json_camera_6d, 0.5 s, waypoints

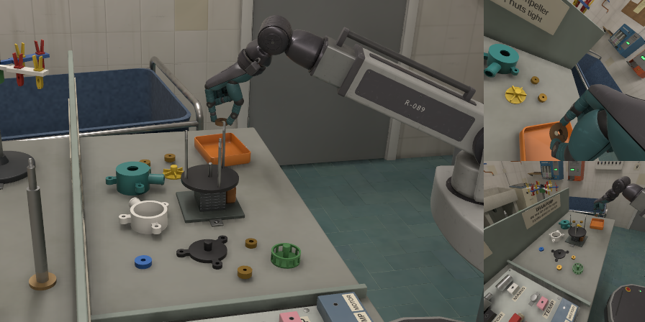R -47 -98 1529, -4 91 41, -93 -18 31, 7, tips 15 27 121, 15 65 123, 7 33 70, -8 28 64, -17 31 57. Base. Camera 667, 4 -91 -42
{"arm": {"position": [-0.047, -0.098, 1.529], "rotation": [-0.358, 0.373, -0.856, -0.933, -0.179, 0.312], "gripper": 0.007, "thumb": [0.015, 0.027, 0.121], "index": [0.015, 0.065, 0.123], "middle": [0.007, 0.033, 0.070], "ring": [-0.008, 0.028, 0.064], "little": [-0.017, 0.031, 0.057]}, "base": [0.000, 0.000, 0.000]}

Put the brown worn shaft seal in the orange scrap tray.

{"arm": {"position": [-0.047, -0.068, 1.583], "rotation": [-0.561, 0.325, -0.761, -0.827, -0.267, 0.495], "gripper": 0.000, "thumb": [0.016, 0.037, 0.119], "index": [0.016, 0.056, 0.121], "middle": [0.007, 0.033, 0.070], "ring": [-0.008, 0.028, 0.062], "little": [-0.016, 0.031, 0.058]}, "base": [0.000, 0.000, 0.000]}
